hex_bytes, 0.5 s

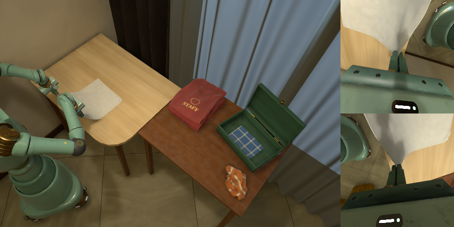R -531 1453 909, 13 98 16, 64 -21 74, 2. L -727 1455 1079, 13 98 15, -64 20 -74, 2. Base. Camera 1615, 1 84 54, 100 -2 0

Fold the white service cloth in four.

8008CB69D98E800807FFF80173069E67B80280BFFF800800800
